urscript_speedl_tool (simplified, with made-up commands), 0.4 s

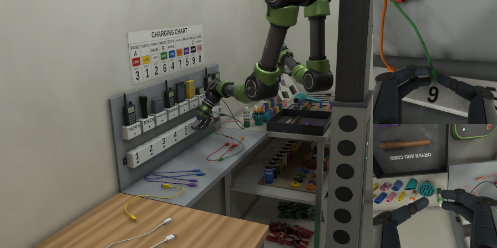R 454 428 2087, -20 97 11, -49 -1 -87, 21, tips 0 -19 129, 12 19 131, -12 19 131. L 31 547 1822, -24 88 42, -65 18 -74, 9, tips 0 12 127, 12 -16 130, -12 -13 132. Base. Camera 646, -2 27 96, 100 6 0

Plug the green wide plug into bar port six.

right: speedl(in_tool([0.000, 0.000, 0.000, 0.00, 0.00, 0.00]), a=5)
right: rq_move(213)
right: set_thumb([0.000, 0.000, 0.000])
right: set_index([0.000, 0.000, 0.000])
right: set_middle([0.000, 0.000, 0.000])
left: speedl(in_tool([0.014, 0.001, -0.004, 0.06, -0.07, 0.06]), a=5)
left: rq_move(255)
left: set_thumb([0.000, 0.000, 0.000])
left: set_index([0.000, 0.000, 0.000])
left: set_middle([0.000, 0.000, 0.000])
set_base([0.000, 0.000, 0.000])
